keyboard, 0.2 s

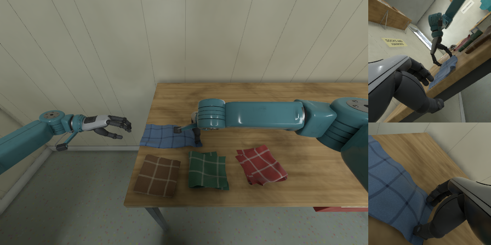R 48 411 348, 0 100 1, -3 -1 100, 58, tips 15 10 125, 21 83 126, 4 82 125. L -246 409 350, 64 76 11, -75 65 -14, 43, tips 15 -18 124, 21 -76 125, 4 -76 125. Base. Head 0 45. Camera 1226, 0 71 71, 100 0 0

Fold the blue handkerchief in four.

R> w3 z12 thumb -1 -3 0 index 0 4 -1 middle 0 5 0
